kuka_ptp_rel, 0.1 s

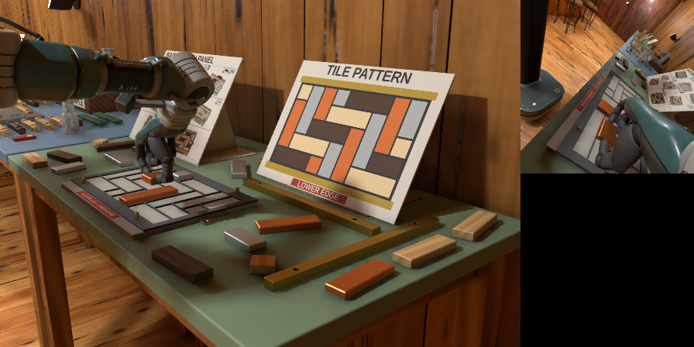R joints 76 64 -86 84 123 -76 -87, 497 -271 932, 0 2 -100, -16 99 2, 19, tips 17 23 107, 17 69 108, 6 45 62, -10 43 56, -22 42 51. Torso joints 716. Base. Camera 197 -1197 1232, 47 83 -29, 87 -50 -2

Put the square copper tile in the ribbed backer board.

PTP_REL {A1 0.86, A2 -0.86, A3 -1.48, A4 2.89, A5 -0.58, A6 2.66, A7 3.04}
GRIP(3.9)
SET_torso({t1 0.8})
